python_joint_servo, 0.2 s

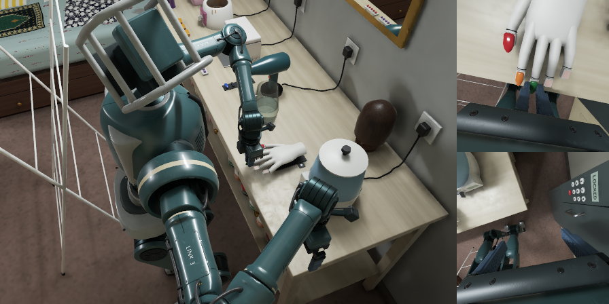R joints 20 100 -5 128 -73 96 -143, 302 -373 302, 0 0 -100, 0 -100 0, 110. L joints 86 25 -116 118 -107 68 102, 322 68 61, 0 0 -100, 9 -100 0, 14. Torso joints 422. Base. Camera 38 -692 1117, 16 61 -78, 96 -27 -1
right.servo_j([0.347, 1.737, -0.085, 2.228, -1.283, 1.682, -2.504])
right.gripper.move(0.110)
left.servo_j([1.494, 0.440, -2.016, 2.056, -1.871, 1.188, 1.781])
left.gripper.move(0.014)
torso.move(0.422)
base.move(0.000, 0.000, 0.000)

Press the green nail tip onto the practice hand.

right.servo_j([0.349, 1.737, -0.089, 2.229, -1.284, 1.680, -2.504])
left.servo_j([1.496, 0.441, -2.015, 2.058, -1.870, 1.189, 1.782])
left.gripper.move(0.024)
